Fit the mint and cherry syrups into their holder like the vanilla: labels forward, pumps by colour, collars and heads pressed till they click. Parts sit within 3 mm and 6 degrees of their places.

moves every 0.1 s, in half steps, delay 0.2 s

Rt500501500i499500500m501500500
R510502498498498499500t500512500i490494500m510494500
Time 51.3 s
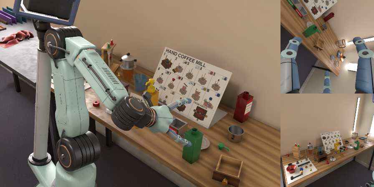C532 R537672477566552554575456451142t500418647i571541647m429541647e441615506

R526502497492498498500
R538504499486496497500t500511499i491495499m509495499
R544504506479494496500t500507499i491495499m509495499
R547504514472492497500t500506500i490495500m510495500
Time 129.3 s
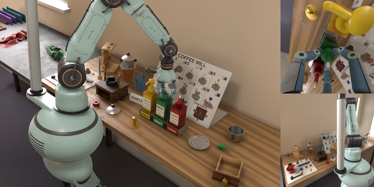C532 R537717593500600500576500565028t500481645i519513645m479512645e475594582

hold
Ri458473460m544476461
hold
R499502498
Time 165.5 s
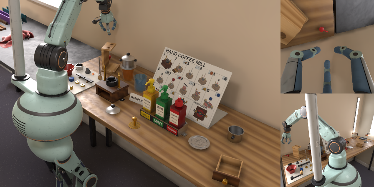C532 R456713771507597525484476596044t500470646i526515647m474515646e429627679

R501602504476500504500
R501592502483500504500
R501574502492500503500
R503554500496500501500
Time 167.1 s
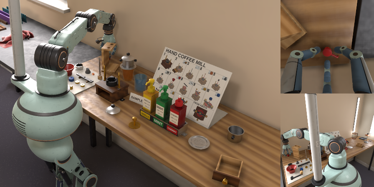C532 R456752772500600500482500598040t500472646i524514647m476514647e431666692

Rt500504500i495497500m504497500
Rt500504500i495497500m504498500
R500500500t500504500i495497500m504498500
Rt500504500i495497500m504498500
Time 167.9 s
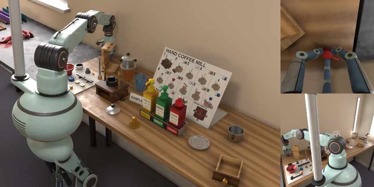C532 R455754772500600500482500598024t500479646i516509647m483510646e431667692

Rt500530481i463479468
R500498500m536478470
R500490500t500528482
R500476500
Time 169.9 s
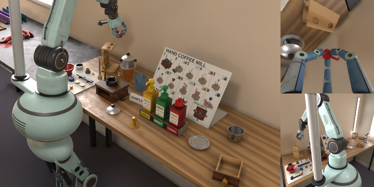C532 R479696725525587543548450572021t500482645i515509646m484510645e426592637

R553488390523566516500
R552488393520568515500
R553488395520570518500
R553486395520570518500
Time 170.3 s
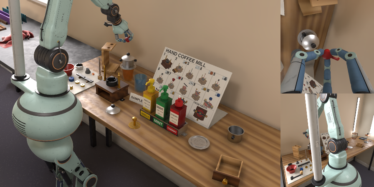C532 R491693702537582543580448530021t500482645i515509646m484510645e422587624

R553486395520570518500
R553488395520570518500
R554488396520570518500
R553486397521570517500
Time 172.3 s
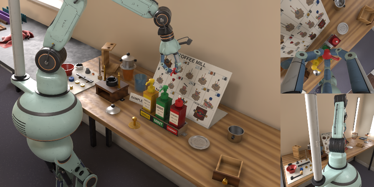C532 R549682586517598497442507419021t500482645i515509646m484510645e455598601

R516544467504514519500
R507538483501510509500
R504520495
R502506499500502500500
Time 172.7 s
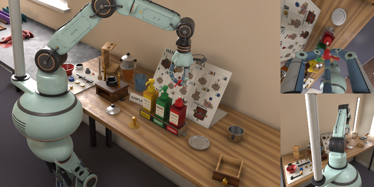C532 R553691577500600500432500426021t500482645i515509646m484510645e469610595

hold
hold
R501510502500502500500
R503520500500504500500
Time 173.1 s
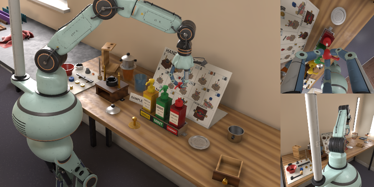C532 R553692577500600500432500427021t500482645i515509646m484510645e470611595

R503528500t500528483i464480469m535476469
R500530500
R500532500
R500530500
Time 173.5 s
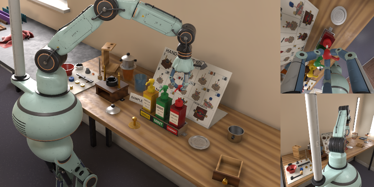C532 R553698577500600500430500428021t500481645i514509646m483509645e471612595

R500526500
R500522500
R500518500
R500516500
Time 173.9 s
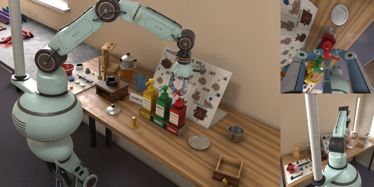C532 R554703577500600500430500428021t500481645i514509646m483509645e473614594

R500522500
R500524500
R500526500
R500530500t500529482i465479470m537480470
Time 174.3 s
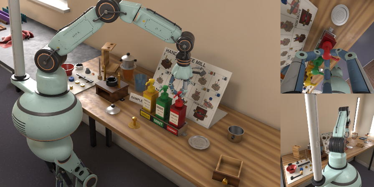C532 R554705577501600500430500428020t500481645i514509645m483509645e473614594

R500528500
R498520501
R500512500
R500500500
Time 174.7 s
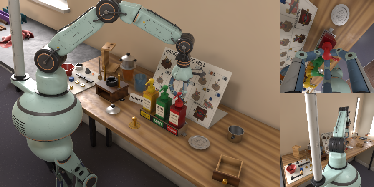C532 R554706577501600500430501428020t500482645i514509645m483509645e473614594

R500490500
R500484500
R500484500
hold
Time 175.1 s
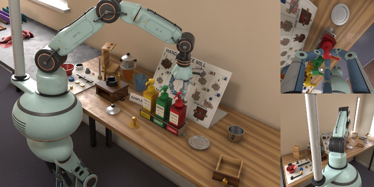C532 R554705577500600500430500428021t500482645i514509645m484510645e473614594

hold
hold
R500500500
R498506501t500522487i471483478m529482479
R498508501t500508497i489494495m511493495
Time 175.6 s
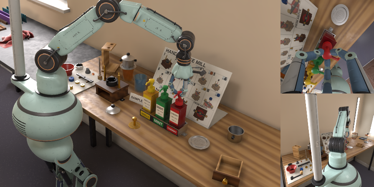C532 R554704577500600500430500428021t500482645i515509645m484510645e473614594

R500504500t500499500i501500500m499500500
Rt500497500i503502500m498502500
Rt500496500i504502500m496503500
Rt500491500i509505500m493504500
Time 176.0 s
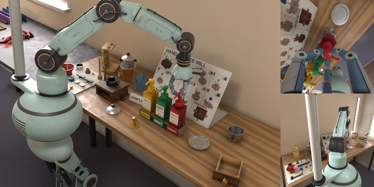C532 R554705577500600500430500428024t500479646i516510646m482511646e473614594

Rt500492501
Rt500495501
hold
R500498500
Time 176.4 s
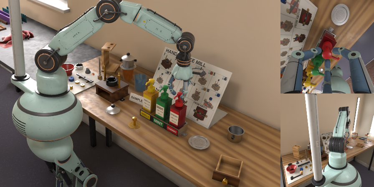C532 R554705577500600500430500428039t500472646i523513646m477514646e473614594

R500482500
R498462501499500498500
R493444500499500491500
R485436503496500483500
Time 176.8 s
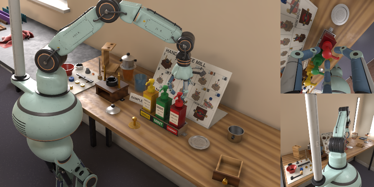C532 R554703577500600500430500428043t500470646i525515646m475515646e472612595

R472434505492500474500
R460444509489500466500
R452452509489500464500
R450460508489500464500
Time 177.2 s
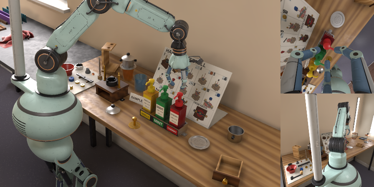C532 R550689578515599496431508428043t500470646i526515646m475515646e456598599

R448466509490500465500
R448470509491500470500
R450476508492500474500
R452480509493500480500
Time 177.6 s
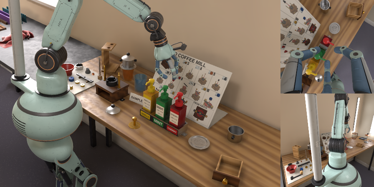C532 R539680580542590488435521427043t500470646i526515646m475515646e433587604

R459484507497502485500
R469488505498500490500
R485494503
hold
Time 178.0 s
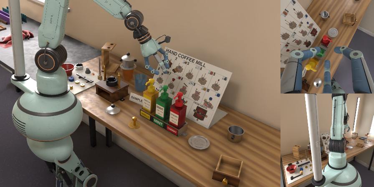C532 R530676581554583485438527426043t500471646i526515646m475515646e420584607

hold
hold
hold
hold
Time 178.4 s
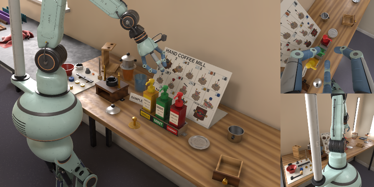C532 R529675582555582485439527426043t500470646i526515646m475515646e419583607

hold
hold
hold
hold
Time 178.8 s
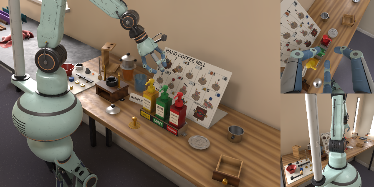C532 R529675582555582485439527426043t500470646i526515646m475515646e419583607

hold
hold
hold
hold
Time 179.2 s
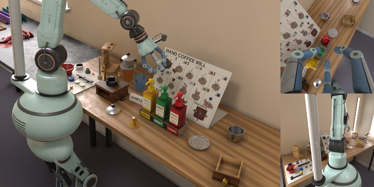C532 R529675582555582485439527426043t500471646i526515646m475515646e419583607

done
